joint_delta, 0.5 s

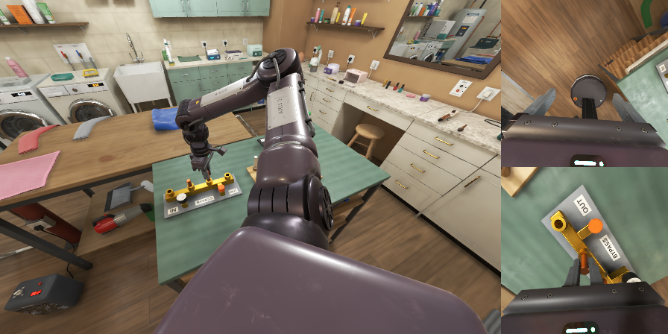R joints -31 115 8 98 -63 17 99, 421 -482 97, 0 0 -100, -20 98 0, 15. L joints 145 20 -123 97 -75 49 158, 470 100 334, 0 0 -100, 0 -100 0, 110. Torso joints 739. Base. Head -70 44. Camera 83 -80 615, 24 -68 -69, -94 -34 0

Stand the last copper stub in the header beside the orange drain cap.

R488498501498510495501485 B500500500
